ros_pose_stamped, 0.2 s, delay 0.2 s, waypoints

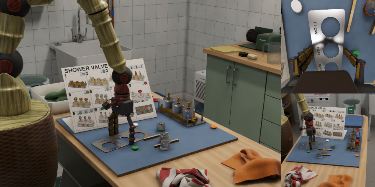R 470 -74 22, 0 0 -100, 25 -97 0, 109. Base. Camera -146 -1507 755, 42 85 -32, 90 -44 1
pose: {position: {x: 0.4703, y: -0.0744, z: 0.0218}, orientation: {x: 0.992, y: 0.126, z: 0.000, w: 0.000}}
gripper: {position: 0.1095}
base: {forward: 0.0000, left: 0.0000, turn_left: 0.000}

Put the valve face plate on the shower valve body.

pose: {position: {x: 0.4824, y: -0.0766, z: 0.0842}, orientation: {x: 1.000, y: 0.019, z: 0.000, w: 0.001}}
gripper: {position: 0.0986}
base: {forward: -0.0002, left: 0.0000, turn_left: 0.000}
